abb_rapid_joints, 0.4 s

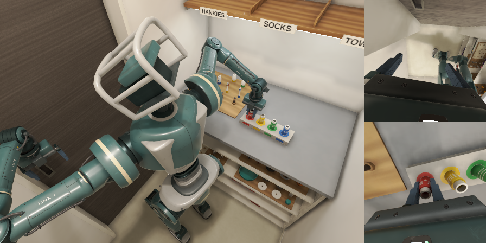R joints 100 51 107 123 -82 -66 -91, -40 -526 62, 0 1 -100, -99 -11 0, 27. L joints 24 103 -14 123 -74 92 -151, 311 402 251, 0 0 -100, 0 -100 0, 110. Torso joints 397. Base. Camera -375 241 943, 51 -40 -76, -69 -72 -9
T_ROB_R: MoveAbsJ [100.0,51.0,107.5,122.7,-81.7,-65.5,-90.5], vmax, fine, tool0;
T_ROB_R: g_MoveTo 26.8;
T_ROB_L: MoveAbsJ [24.1,103.5,-13.7,123.3,-73.7,92.2,-150.7], vmax, fine, tool0;
T_ROB_L: g_MoveTo 110.0;
Set_torso [396.7];
Set_base [0.0,0.0,0.0];

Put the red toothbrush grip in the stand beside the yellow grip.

T_ROB_R: g_MoveTo 41.5;
Set_base [-0.2,0.1,0.0];
